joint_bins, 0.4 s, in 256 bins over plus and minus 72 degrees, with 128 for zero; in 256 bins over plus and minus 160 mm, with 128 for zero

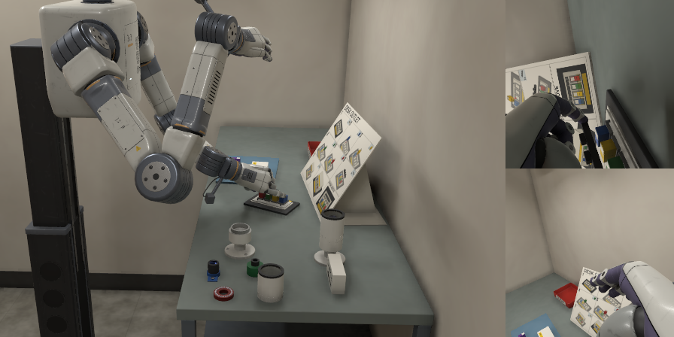R joints 38 29 -6 133 -96 82 -135, 405 -67 493, -20 75 -63, 84 46 28, 96, tips 15 -12 123, 21 106 124, 4 106 125, -13 107 122, -28 104 102. L joints 17 23 -66 100 -39 -79 22, 493 133 55, 43 70 -57, -86 51 -2, 61, tips 16 5 124, 15 -97 125, 6 -44 65, -10 -42 58, -21 -41 53. Torso joints 917. Base. Camera 447 -1429 700, 0 94 -34, 100 1 2

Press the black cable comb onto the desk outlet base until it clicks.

128 128 128 128 128 128 128 255 128 128 128 128 128 128 128 128 128 128 128 128 128 128 128 127 126 126 119 123 133 133 122 128 128 128 128 128 128 128 128 128 128 128 128 128 128 128 128 128 128 128
